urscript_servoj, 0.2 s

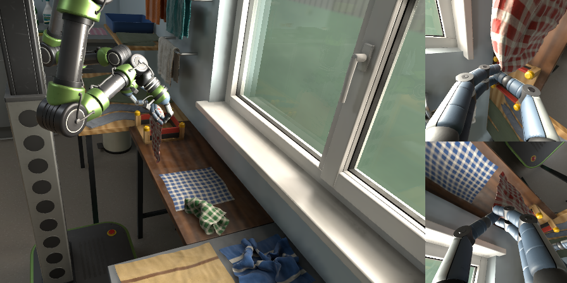R joints -41 -27 135 -44 -89 -94, 336 -113 249, 25 13 -96, -68 73 -8, 0, tips 0 -4 144, 12 3 146, -12 4 146. L joints -46 -29 135 -7 -99 46, 334 86 250, 76 2 -65, -65 -1 -76, 0, tips 0 5 144, 12 -1 145, -12 -2 147. Torso joints 779. Base. Camera -39 -1247 822, 41 77 -48, 90 -42 10
servoj([-0.7095, -0.4767, 2.3529, -0.7624, -1.5486, -1.6354]) # right
rq_move(255) # right
set_thumb([0.000, -0.004, 0.144]) # right
set_index([0.012, 0.003, 0.146]) # right
set_middle([-0.012, 0.004, 0.146]) # right
servoj([-0.8114, -0.5094, 2.3479, -0.1188, -1.7295, 0.8077]) # left
rq_move(255) # left
set_thumb([0.000, 0.005, 0.144]) # left
set_index([0.012, -0.001, 0.145]) # left
set_middle([-0.012, -0.002, 0.147]) # left
set_torso([0.779])
set_base([0.000, 0.000, 0.0000])

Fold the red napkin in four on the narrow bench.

servoj([-0.7130, -0.4863, 2.3667, -0.7638, -1.5553, -1.6323]) # right
set_thumb([0.000, 0.025, 0.124]) # right
set_index([0.012, -0.019, 0.133]) # right
set_middle([-0.012, -0.021, 0.132]) # right
servoj([-0.8181, -0.5296, 2.3588, -0.1240, -1.7051, 0.7879]) # left
set_thumb([0.000, -0.022, 0.126]) # left
set_index([0.012, 0.020, 0.132]) # left
set_middle([-0.012, 0.023, 0.132]) # left
set_base([0.000, 0.000, 0.0003])
